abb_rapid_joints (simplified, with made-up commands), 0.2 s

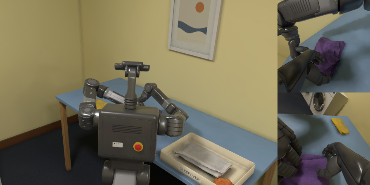R joints 79 10 -53 71 72 -87 -30, 576 9 819, -3 -14 -99, 17 98 -14, 54, tips 15 12 124, 21 81 125, 4 81 125, -12 82 122, -28 84 110. L joints 109 17 -105 124 43 -79 100, 442 -39 819, 13 -4 -99, -95 28 -14, 54, tips 15 -13 125, 21 -81 125, 4 -81 125, -13 -82 122, -28 -84 109. Torso joints 169. Base. Camera -1118 -166 1721, 91 10 -40, 12 -99 3
T_ROB_R: MoveAbsJ [78.9,10.4,-53.0,71.2,72.2,-86.6,-30.5], v10, fine, tool0;
T_ROB_R: g_MoveTo 54.2;
T_ROB_R: Set_thumb [14.8,12.0,124.2];
T_ROB_R: Set_index [21.3,81.1,125.4];
T_ROB_R: Set_middle [4.3,81.3,125.1];
T_ROB_R: Set_ring [-12.3,81.7,121.8];
T_ROB_R: Set_little [-27.7,83.8,109.6];
T_ROB_L: MoveAbsJ [108.5,16.8,-105.4,123.7,42.9,-79.0,100.3], v10, fine, tool0;
T_ROB_L: g_MoveTo 53.8;
T_ROB_L: Set_thumb [14.6,-12.6,124.5];
T_ROB_L: Set_index [21.1,-81.3,125.1];
T_ROB_L: Set_middle [3.7,-81.4,125.4];
T_ROB_L: Set_ring [-12.9,-81.9,121.9];
T_ROB_L: Set_little [-27.9,-84.1,109.4];
Set_torso [169.2];
Set_base [0.0,0.0,0.0];

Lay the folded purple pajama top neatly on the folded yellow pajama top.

T_ROB_R: MoveAbsJ [77.1,10.9,-53.2,72.1,71.4,-84.9,-30.9], v80, fine, tool0;
T_ROB_R: g_MoveTo 54.0;
T_ROB_R: Set_thumb [14.8,12.0,124.3];
T_ROB_R: Set_index [21.2,80.8,125.3];
T_ROB_R: Set_middle [4.3,81.0,125.1];
T_ROB_R: Set_ring [-12.3,81.9,121.8];
T_ROB_L: MoveAbsJ [106.7,16.1,-106.5,122.9,40.6,-78.9,101.0], v80, fine, tool0;
T_ROB_L: g_MoveTo 53.9;
T_ROB_L: Set_thumb [14.6,-12.5,124.5];
T_ROB_L: Set_index [21.1,-81.5,125.1];
T_ROB_L: Set_middle [3.7,-81.5,125.3];
T_ROB_L: Set_ring [-12.8,-82.1,122.0];
T_ROB_L: Set_little [-28.0,-83.6,109.4];
Set_base [0.1,0.1,0.0];
